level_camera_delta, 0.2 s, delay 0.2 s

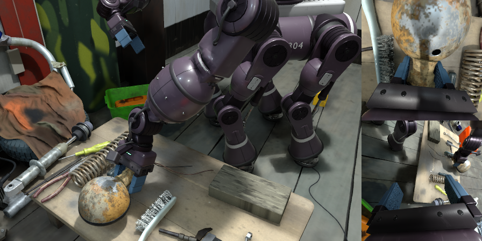R -167 385 1062, 53 62 -58, -29 -51 -81, 94. L -141 590 604, -30 90 -32, -76 -3 65, 49. Camera 662, 0 55 84, 100 0 0

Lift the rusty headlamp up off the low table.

R500500500445437559500 L504463506507503505490
